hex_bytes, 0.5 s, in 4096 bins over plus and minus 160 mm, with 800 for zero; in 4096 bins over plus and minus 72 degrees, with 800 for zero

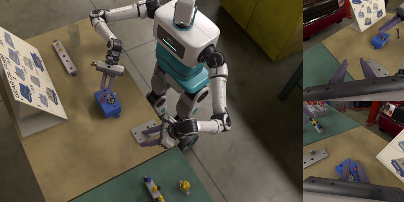R -147 1465 938, -19 69 -70, -96 1 27, 21. L 52 1410 679, -69 71 11, 16 0 99, 50. Base. Camera 2564, 5 85 53, 100 -6 0

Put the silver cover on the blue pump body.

8E12D08A38FF8086FC9F88008008008008008009BE800800800
